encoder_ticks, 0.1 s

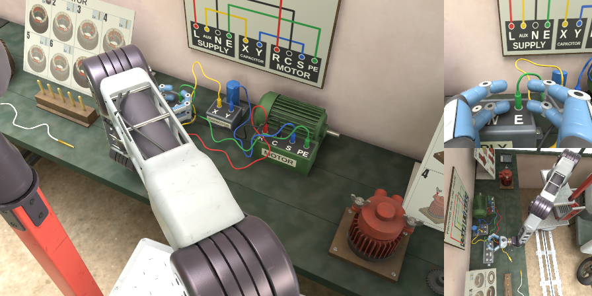R joints -50 84 80 -123 81 -102, 812 405 96, 99 -10 0, -10 -99 -1, 29, tips 19 -23 131, 18 22 130, -18 21 130, -18 -22 131. Torso joints 545. Base. Camera -11 -83 965, 59 26 -76, 37 -93 -2
1482,3006,2963,644,2973,884,29,19,-23,131,18,22,130,-18,21,130,-18,-22,131,545,0,0,2048

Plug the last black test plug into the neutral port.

1451,2971,3010,705,2945,907,28,19,-22,130,18,22,131,-18,23,131,-18,-22,131,545,0,0,2048
